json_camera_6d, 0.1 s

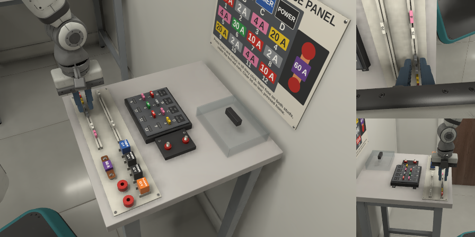R -247 -35 808, -4 68 73, -90 30 -33, 15. Camera 626, 5 -68 -73
{"arm": {"position": [-0.247, -0.035, 0.808], "rotation": [0.443, 0.667, -0.599, -0.895, 0.296, -0.333], "gripper": 0.015}}

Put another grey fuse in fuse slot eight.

{"arm": {"position": [-0.247, -0.031, 0.812], "rotation": [0.443, 0.667, -0.599, -0.895, 0.295, -0.334], "gripper": 0.015}}
